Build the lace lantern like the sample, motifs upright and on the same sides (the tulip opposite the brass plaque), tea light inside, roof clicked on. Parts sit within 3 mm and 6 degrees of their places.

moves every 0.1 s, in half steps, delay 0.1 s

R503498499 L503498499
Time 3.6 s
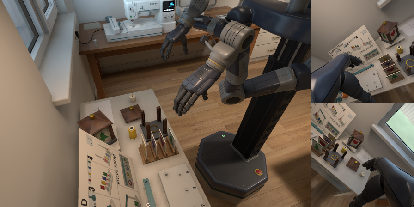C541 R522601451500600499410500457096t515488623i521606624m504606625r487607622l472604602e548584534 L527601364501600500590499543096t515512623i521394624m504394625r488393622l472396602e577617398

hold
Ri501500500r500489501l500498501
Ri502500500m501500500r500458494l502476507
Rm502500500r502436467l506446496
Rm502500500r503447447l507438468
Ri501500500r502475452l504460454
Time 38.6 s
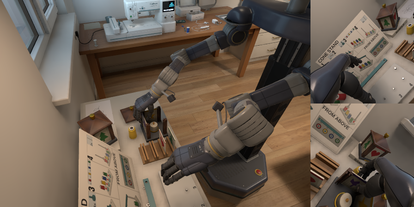C541 R483654397494600496406493465017t515531625i524563626m506562626r490540565l479539560e533623483 L518624316500600500600500503096t515512623i521394624m504394625r488393622l472396602e575614370

R517420483503502499500
R533432463503504499500
R552464440
R564488425503504499500e499480427
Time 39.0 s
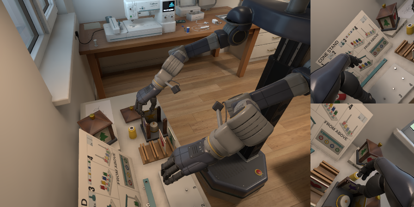C541 R488640391494600497406494468017t515531625i524563626m506562626r490540566l479539560e530615477 L518624316500600500600500503096t515512623i521394624m504394625r488393622l472396602e575613370

R567498422503504499500e505482423
R560512430e512496432
R548532445500502500500e515506448
R531544467
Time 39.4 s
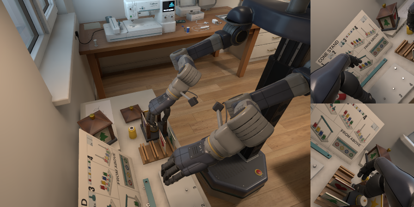C541 R501642375495600498405495469017t515531625i524563626m506562626r490540566l479539560e531612462 L518625316500600500600500503096t515512623i521394624m504394625r488393622l472396602e575613370

R513544488
R504532500500500500500
R501512503
hold
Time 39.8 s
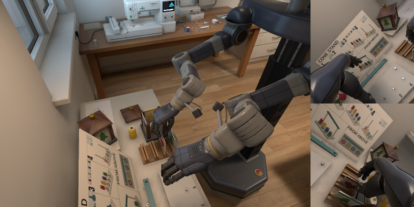C541 R504650372495600498405495470017t515531625i524563626m506562626r490540566l479539560e533616458 L518625316500600500600500503096t515512623i521394624m504394625r488393622l472396602e575613370

hold
hold
R501518503
R501536503
R501540503
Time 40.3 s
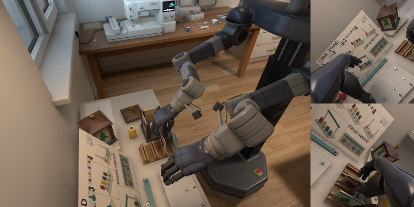C541 R504653372495600498405495470017t515531625i524563626m506562626r490540566l479539560e533617459 L518624316500600500600500503096t515512623i521394624m504394625r488393622l472396602e575613370

R501532503
R502518501
hold
hold
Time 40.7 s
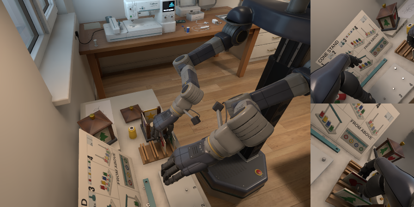C541 R504659372495600498405495470017t515531625i524563626m506562626r490540566l479539560e535620459 L518624316500600500600500503096t515512623i521394624m504394625r488393622l472396602e575613370

hold
Rt500506500i500494500m500495500
hold
Rt500506500i500494500m500494500
Rt500506500i500494500m500494500
Rt500506500i500494500m500494500
